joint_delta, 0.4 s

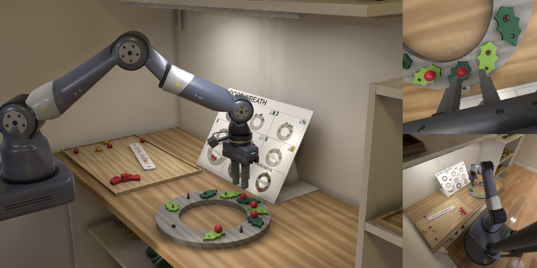R joints 32 66 50 0 65 -34, 577 -327 876, 0 0 -100, -4 100 0, 30. Torso joints 538. Base. Camera -245 -1414 1460, 51 80 -30, 84 -54 -3

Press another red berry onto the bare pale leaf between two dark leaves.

R400418638503447598502 B500500500
